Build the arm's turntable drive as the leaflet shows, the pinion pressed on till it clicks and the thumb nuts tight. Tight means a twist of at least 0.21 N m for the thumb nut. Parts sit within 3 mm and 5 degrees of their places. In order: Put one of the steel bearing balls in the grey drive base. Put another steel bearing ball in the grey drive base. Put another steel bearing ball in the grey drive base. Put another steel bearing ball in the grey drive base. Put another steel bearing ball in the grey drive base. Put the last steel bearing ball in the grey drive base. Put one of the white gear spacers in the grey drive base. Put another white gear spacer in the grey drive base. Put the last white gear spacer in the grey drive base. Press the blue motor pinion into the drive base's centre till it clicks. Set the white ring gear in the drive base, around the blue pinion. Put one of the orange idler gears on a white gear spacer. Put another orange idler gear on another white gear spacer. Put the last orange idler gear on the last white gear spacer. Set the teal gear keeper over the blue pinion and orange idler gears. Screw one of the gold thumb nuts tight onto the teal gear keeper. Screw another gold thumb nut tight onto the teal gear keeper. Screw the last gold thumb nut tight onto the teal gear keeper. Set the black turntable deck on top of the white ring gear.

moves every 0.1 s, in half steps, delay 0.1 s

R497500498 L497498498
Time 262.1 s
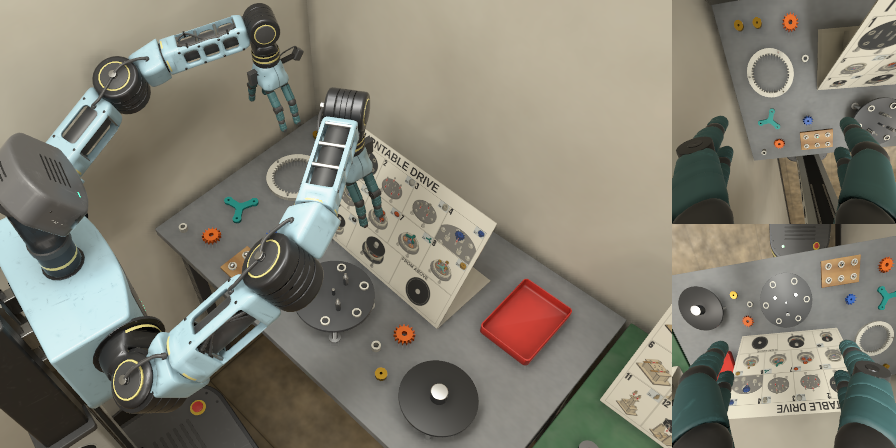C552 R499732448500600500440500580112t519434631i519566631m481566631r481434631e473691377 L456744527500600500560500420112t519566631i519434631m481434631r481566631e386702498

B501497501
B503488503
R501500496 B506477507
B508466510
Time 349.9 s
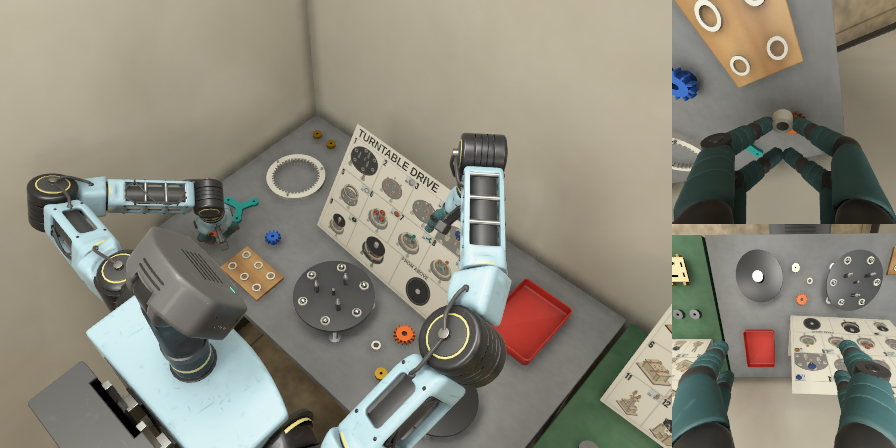C552 R551732419500600500429500571112t519434631i519566631m481566631r481434631e535691346 L418807486488594533406500466016t518514631i519483630m481492628r481506628e356729446

Re500502503 L611474432498558499500i500515494m500506497e552490544
L611474432500558500500t500492497i500514495m500505498r500495498
L610472434500558500500
L609474433500558500500m500504498r500496498
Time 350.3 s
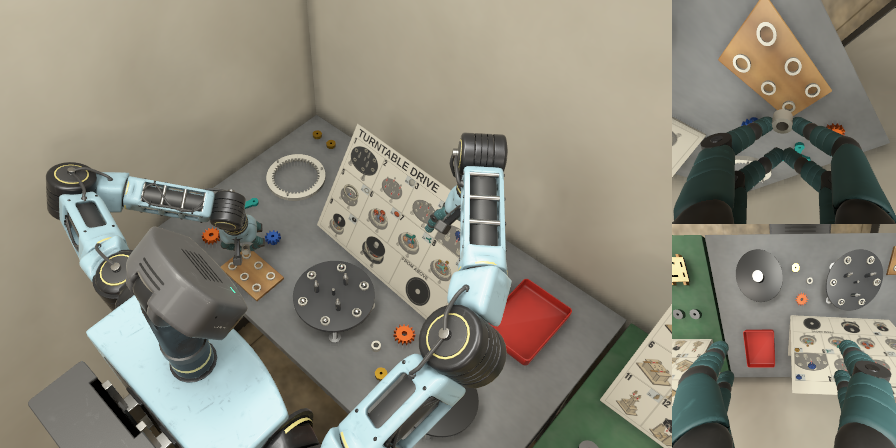C552 R551732419500600500429500571112t519434631i519566631m481566631r481434631e536691346 L439802473501594534400500503015t518514630i519483630m481493628r481505628e367727455

L609474433498556499500
L610474434498556499500
L610474434498556499500
L610474434498556499500
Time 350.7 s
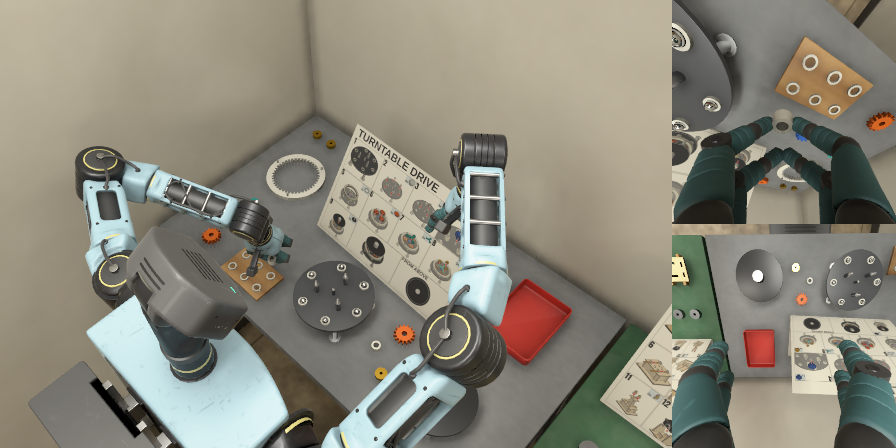C552 R551732419500600500429500571112t519434631i519566631m481566631r481434631e536691346 L458798462512594532407499536015t518514630i519483630m481493628r481505628e382725462

L602476438500554497500e587480522
L592478445500548497500
L573484456500540497500
L557490466500530500500
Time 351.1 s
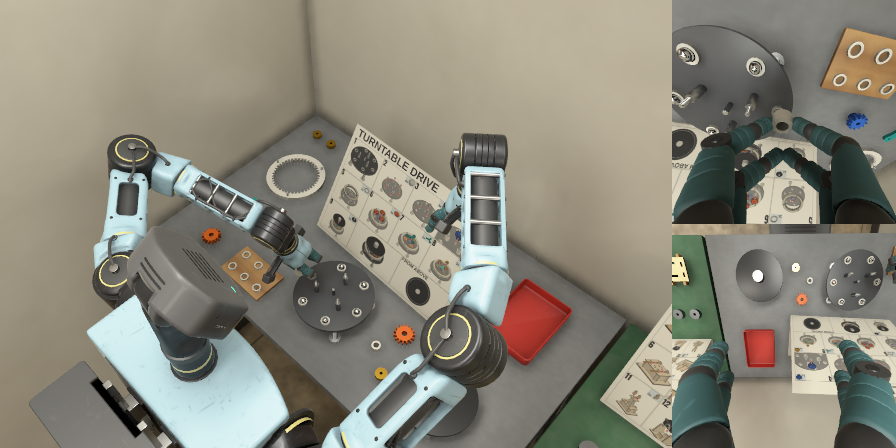C552 R551732419500600500429500571112t519434631i519566631m481566631r481434631e536691345 L473795452520594527420500560015t518514630i519483630m481493628r481505628e393722464

L536502477500520500500
L517510488t500495499i500510497m500501500r500500499
Lt500498499i500506498m500497501r500504501
Lt500497499r500503501
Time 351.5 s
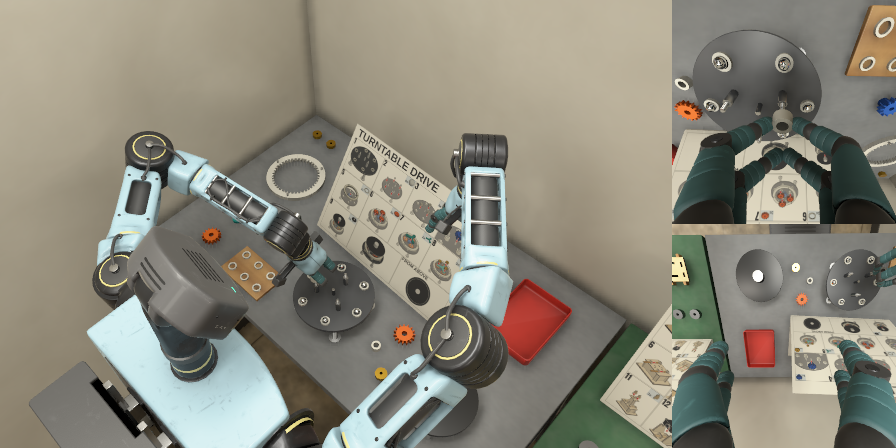C552 R551732419500600500429500571112t519434631i519566631m481566631r481434631e536691345 L481794448524594524429500570016t518514631i519483630m481493628r481506628e401722465

hold
Li500507498
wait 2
Lr500499500
hold
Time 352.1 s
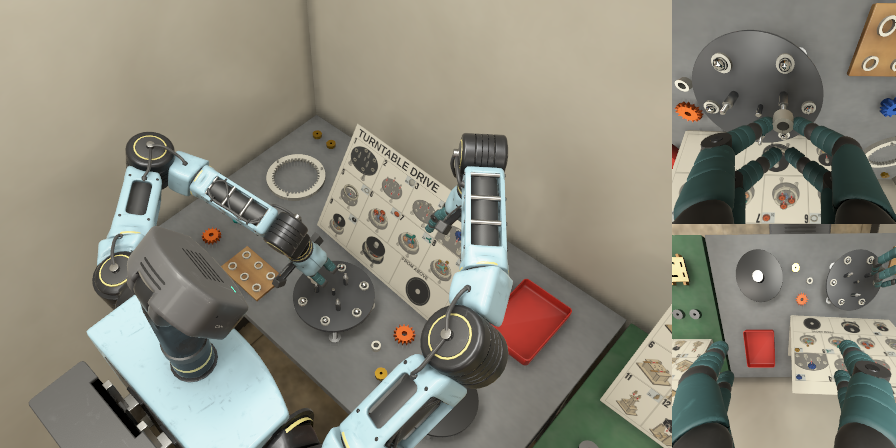C552 R551732419500600500429500571112t519434631i519566631m481566631r481434631e536691345 L481795448524594524429500571017t518515631i519483630m481490629r481508629e400722465

L500500497
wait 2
L500504500
L500508500
L500514500
L501516498
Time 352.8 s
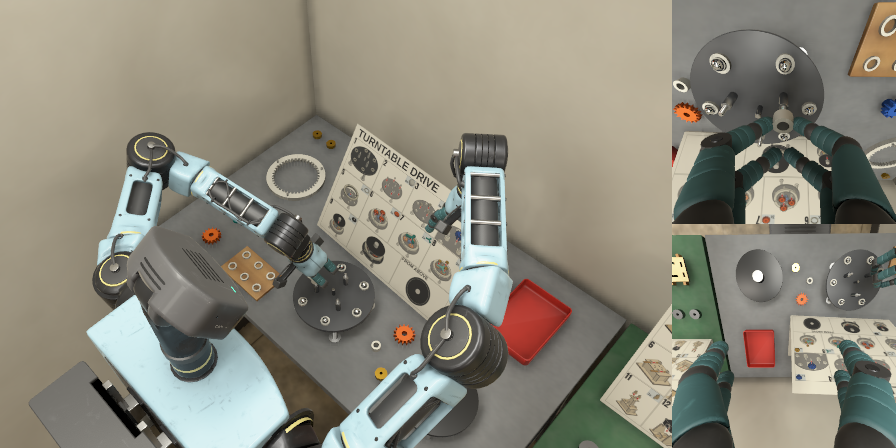C552 R551732419500600500429500571112t519434631i519566631m481566631r481434631e536691345 L481796448524594524429500571017t518515631i519483630m481490629r481508629e401723465

L500516497
L500516497
L498514499
L498512499
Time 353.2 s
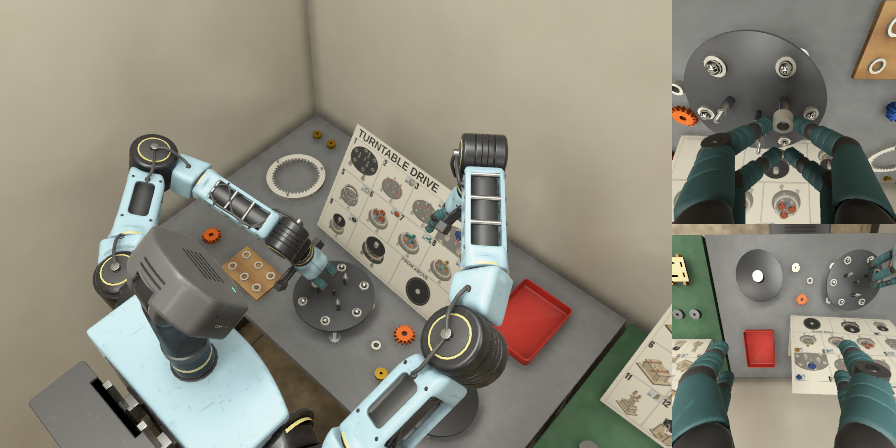C552 R551732419500600500429500571112t519434631i519566631m481566631r481434631e536691345 L481799448524594524429500571017t518515631i519483630m481490629r481508629e401724465

L498512499
L500514497
L500518497
L500520497
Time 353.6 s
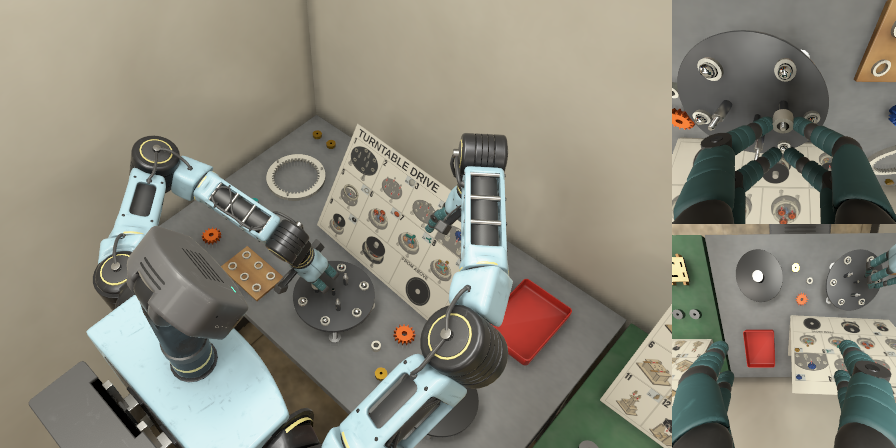C552 R551732419500600500429500571112t519434631i519566631m481566631r481434631e536691345 L481802448524594524429500570017t518515631i519483630m481490629r481508629e402725465

L498524499
L498522499
L498518499
L500514497
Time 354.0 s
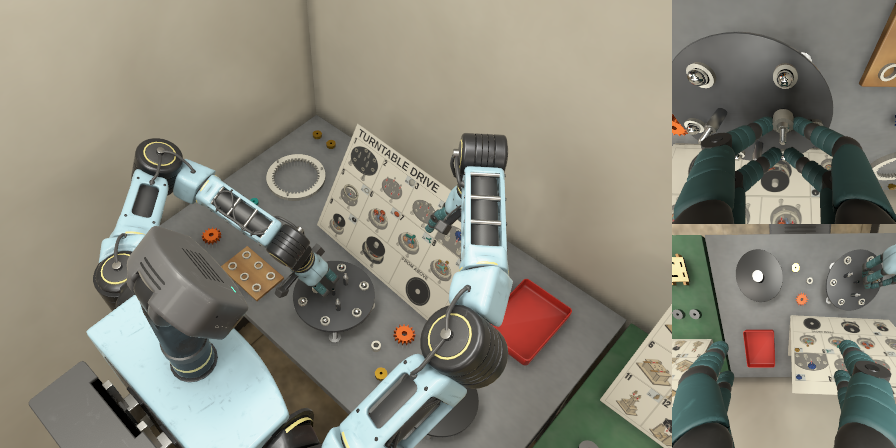C552 R551732419500600500429500571112t519434631i519566631m481566631r481434631e536691345 L481806448524594524429500571017t518515631i519483630m481490629r481508629e403727465

hold
hold
hold
R494510498501494498500t500506500i500494500m500494500r500506500 Li500506498m500501500
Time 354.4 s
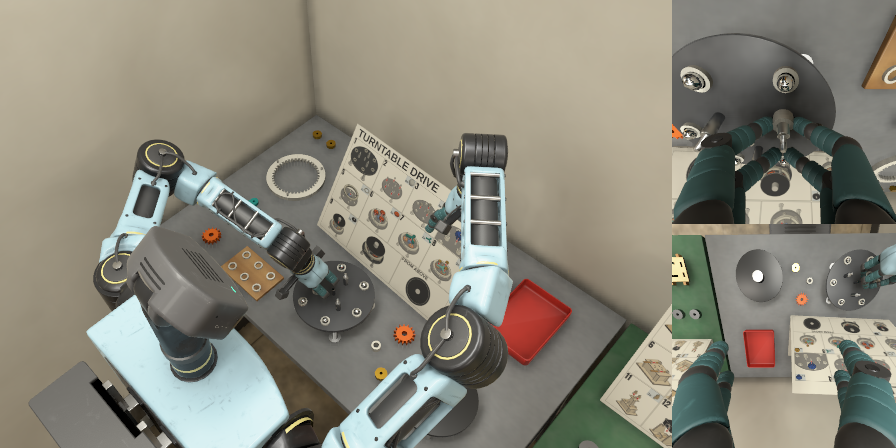C552 R551732419500600500429500571112t519434631i519566631m481566631r481434631e536691345 L481807448524594524429500571017t518515631i519483630m481490629r481508629e403728465

R487522497501488498500t500512500i500488500m500488500r500512500 Lt500499500i500502500
R475542496505476497500t500511500i500489500m500489500r500511500 L498498499t500501500i500499500m500499500r500501500
R465560493507466495500t500511500i500489500m500489500r500511500 L498494499t500503500i500497500m500496500r500504500
R458572492509458495500t500511500i500489500m500489500r500511500 L500484500t500505500i500495500m500494501r500506501
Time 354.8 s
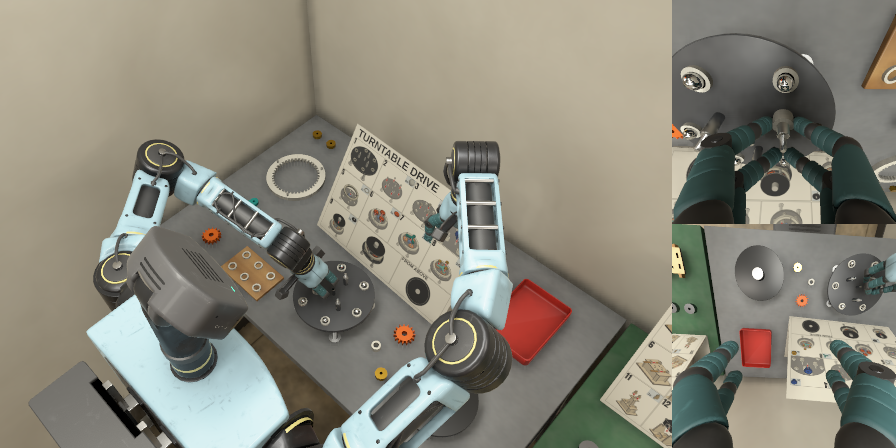C552 R548736419501600501423500564093t519446631i519555632m481555632r481445632e537691344 L481807448524594524429500571019t518516631i519481631m481490629r481508629e403728465

R453580491508454496500t500511500i500489500m500489500r500511500 L500470497t500507500i500493500m500491502r500511502
R452582493510452497500t500511500i500490500m500490500r500510500 L496450499496496502500t500505500i500497500m500491502r500511502e490472500
R452584493510450497500t500511500i500490500m500490500r500510500 L490432503493494505500m500493501r500509501
R452582493510450497500t500511500i500489500m500489500r500511500 L475428513490490510500m500495501
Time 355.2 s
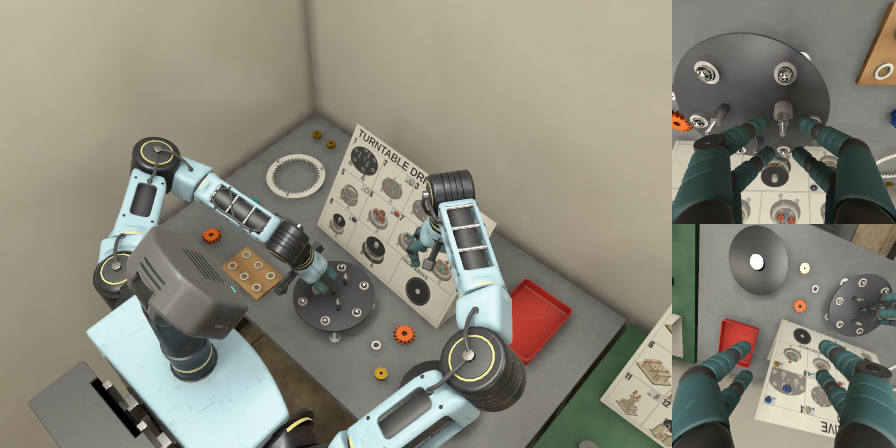C552 R541750419503600507409500541067t519460631i519543632m481543632r481457632e541694339 L480801448523594523428500570031t518523631i519476631m481481630r481519630e402726465

R453584491511452499500t500512500i500489500m500489500r500511500 L454438523486486512500
R452582493511452499500t500512499i500489499m500489499r500511499 L426456536480482515500
R452582493511452499500t500506499i500488499m500488499r500512499 L402470547478478518500
R451582492510452500500t500504500i500494500m500494500r500506500e512530497 L390480553475478519500m500499500r500501501
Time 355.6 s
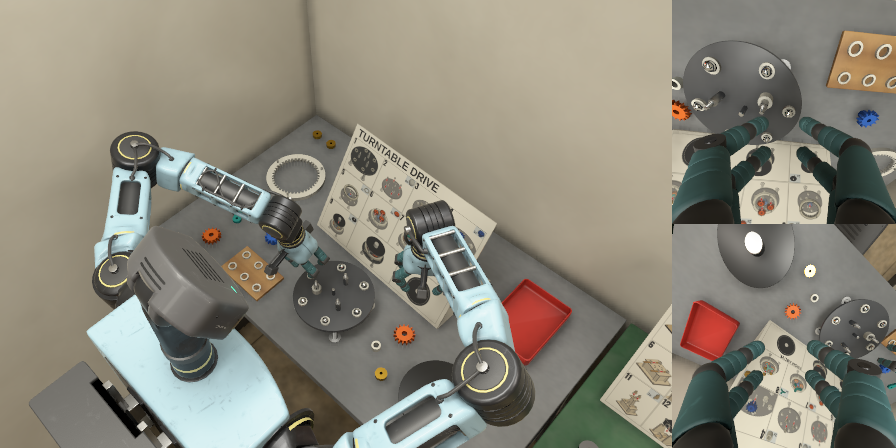C552 R533765419502599514401500514040t519474631i519530631m481530631r481470631e545699336 L472792452515597517423501564031t518523631i519476631m481478631r481522630e394721464

R452584493512452501500i500495500m500495500r500505500 L390486553476478517500
R453584491510452503500t500504499i500495499m500495499r500505499 L403490546478480516500
R455584493510452503500t500511496i500484495m500484495r500516495 L420492537482484514500
R455584493510452503500t500500501i500499500m500499500r500501500 L443494527487488510500
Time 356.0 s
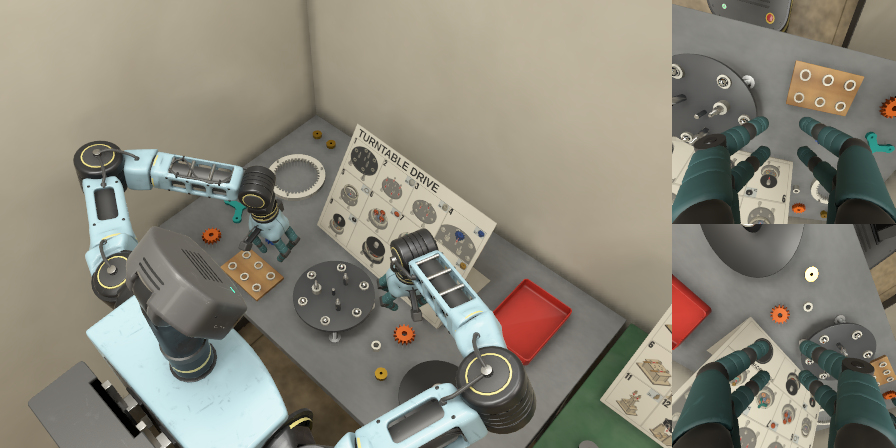C552 R524781418496598520402500482024t519480630i519520630m481520630r481480630e548706336 L453789462504600503415501553031t518523631i519476631m481477631r481523631e375723459

R455584493512452504500t500497501 L464496517492492507500
R455582493512450504500 L480496510
R455582493511452506500 L490498503
R455584493511452506500
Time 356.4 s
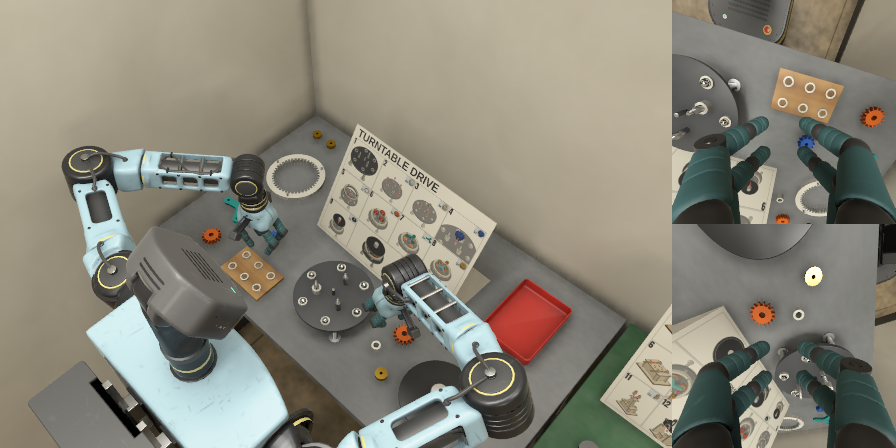C552 R517793418489597524409500458028t519478631i519522631m481522631r481478631e549713337 L448789465501600500413501550031t518523631i519476631m481477631r481523631e372724458

R457584494509452507500
R461578495509456507500
R468568495508464506500
R481550495505476504500
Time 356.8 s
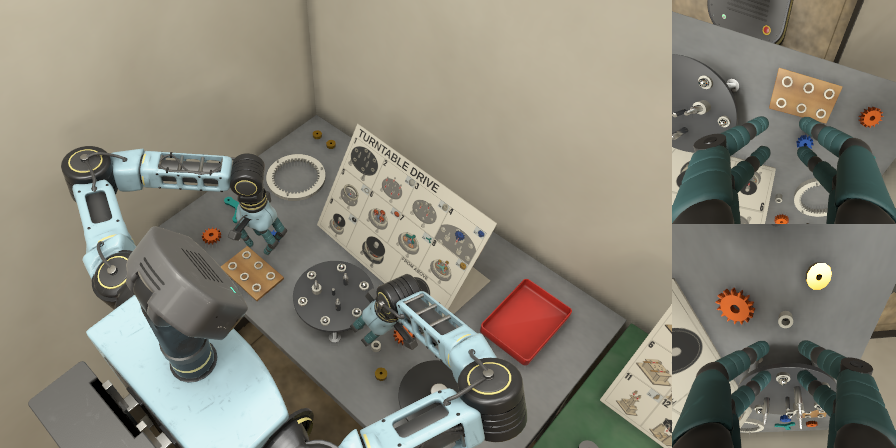C552 R509807417479595524424500435029t519477631i519523631m481523631r481477631e549722340 L448789465501600500413501550031t518523631i519476631m481477631r481523631e372724458

R490534497
R497518498
hold
hold
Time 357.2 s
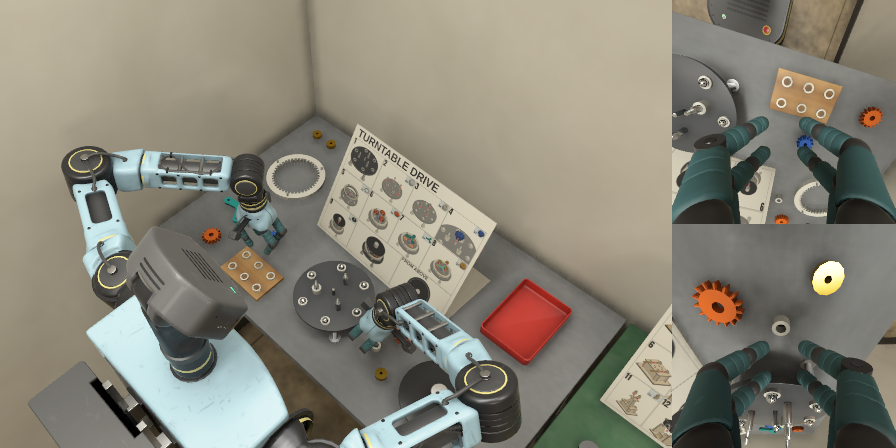C552 R507813417476594524430500429029t519477631i519523631m481523631r481477631e549727341 L448789465501600500413501550031t518523631i519476631m481477631r481523631e372724458

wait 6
R501498496
hold
hold
hold
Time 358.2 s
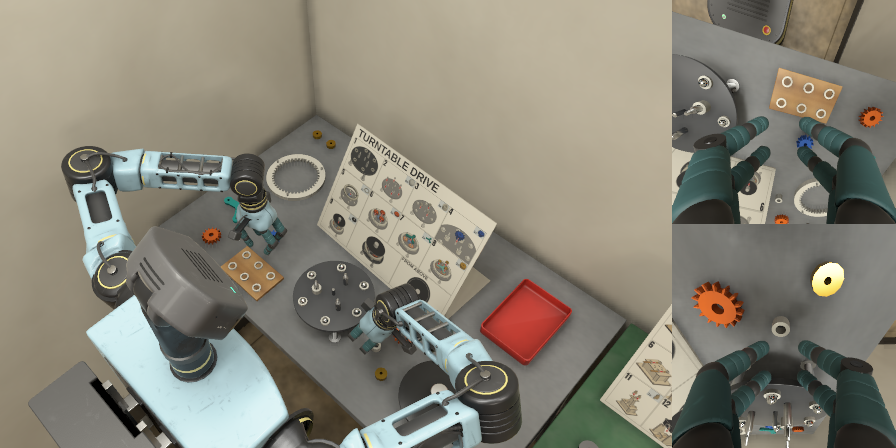C552 R508813417476594524430500429029t519477631i519523631m481523631r481477631e549727341 L448789465501600500413501550031t518523631i519476631m481477631r481523631e372724458

R500504497
R502508497
R505518497e497506508
R507526498 Le504492501
R507530498
